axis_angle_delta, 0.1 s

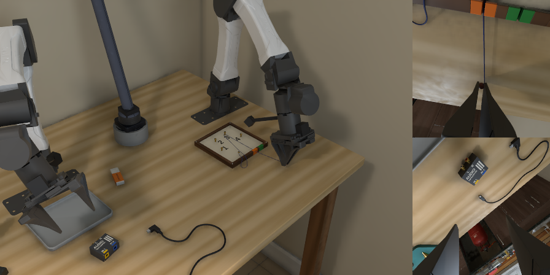R 324 -335 129, 59 19 -78, 24 89 40, 75. L 390 233 20, 38 -5 -92, 1 100 -5, 9. Camera 1001 -579 792, -62 54 -57, 66 76 0

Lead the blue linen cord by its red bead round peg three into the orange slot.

left position: 3.5 0.0 0.1; rotation: 0.11 -0.99 -0.12 1.4; gripper: 0.6
